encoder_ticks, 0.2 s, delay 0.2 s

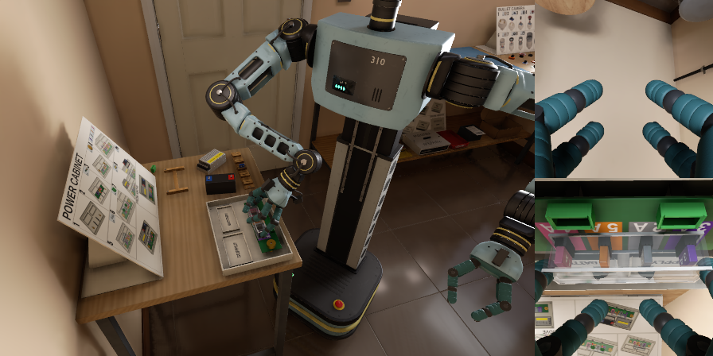R joints 60 24 -103 111 21 -105 38, 422 -115 59, 56 -39 -73, 58 82 0, 100, tips 19 -56 131, 19 60 130, -19 20 132, -19 -20 132. L joints 102 117 -128 127 56 -22 -75, 423 411 151, 76 -13 -64, 17 99 0, 30, tips 19 23 131, 19 -23 131, -19 -24 131, -19 23 131. Torso joints 768. Base. Camera 920 290 733, -62 -45 -64, -60 80 2
2728,2326,875,3309,2283,850,2480,100,19,-56,131,19,60,130,-19,20,132,-19,-20,132,3209,3377,588,3494,2689,1793,1190,30,19,23,131,19,-23,131,-19,-24,131,-19,23,131,768,0,0,2048

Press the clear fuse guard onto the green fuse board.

2718,2325,867,3290,2271,870,2483,87,19,-45,132,19,42,133,-19,39,133,-19,-39,133,3210,3374,588,3493,2689,1791,1192,30,19,23,131,19,-23,131,-19,-24,131,-19,23,131,768,0,0,2048
